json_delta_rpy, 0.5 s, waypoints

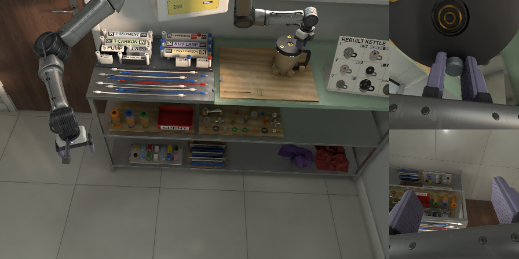R 491 -539 365, 0 0 -100, 0 -100 0, 94. L -7 626 218, 0 0 -100, -46 89 0, 23. Base. Camera 1278 -337 1456, -57 17 -80, 26 97 2

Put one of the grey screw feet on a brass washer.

{"right": {"position": {"x": -0.3, "y": -0.2, "z": 0.2}}, "left": {"position": {"x": -0.3, "y": 1.0, "z": -2.1}, "rotation": {"roll": 0.0, "pitch": 0.0, "yaw": -50.5}, "grip": 0.22}, "base": {"forward": 0.0, "left": -0.1, "turn_left": 0.0}}
